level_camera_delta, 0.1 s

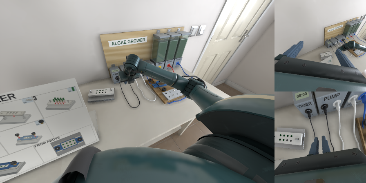R -67 367 479, -22 85 47, 91 1 42, 12. L -325 -33 186, 5 35 94, 95 26 -15, 110. Base. Head -26 43. Camera 1327, 0 69 73, 100 0 0

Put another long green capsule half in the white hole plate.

R566500506500510500505 L500500500500500500500 B500500500
